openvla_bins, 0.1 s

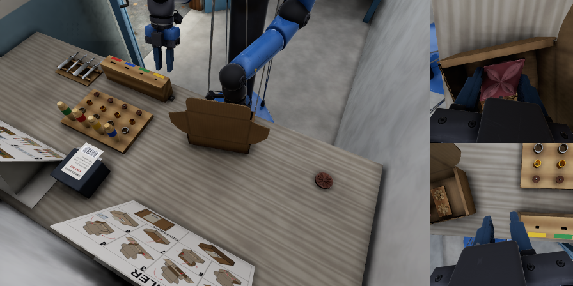R -166 -253 804, -8 78 62, -97 -21 15, 28. L 85 -56 866, 16 58 80, -55 72 -42, 55. Base. Camera 770, -1 -51 -86

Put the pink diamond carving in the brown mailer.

128 128 128 128 128 128 76 128 132 134 128 128 128 123 128 128 128
